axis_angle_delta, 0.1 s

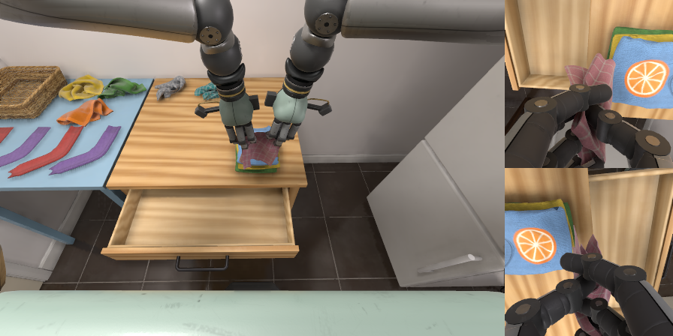R 519 -67 1036, 0 17 -98, -100 0 0, 0, tips 0 -3 140, 23 -15 139, 0 12 149, -23 -11 141. L 517 19 1028, -1 -16 -99, 100 0 -1, 0, tips 0 5 143, 23 10 140, 0 -13 148, -23 6 144. Base. Head 0 54. Camera 125 -1 1445, 58 0 -81, 0 -100 0

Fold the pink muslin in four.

right position: 0.1 -0.2 -0.1; rotation: -0.52 0.50 -0.69 0.4; thumb: 0.0 1.6 -1.0; index: 0.0 0.0 0.0; middle: 0.0 -2.4 -1.1; ring: 0.0 -0.3 -0.2
left position: 0.2 0.1 -0.1; rotation: -0.11 0.07 0.99 0.4; thumb: 0.0 -2.4 -1.6; index: 0.0 0.0 0.0; middle: 0.0 2.2 -0.9; ring: 0.0 1.0 -0.6
base: -2.9 -0.3 0.0
head: 0.1 0.0
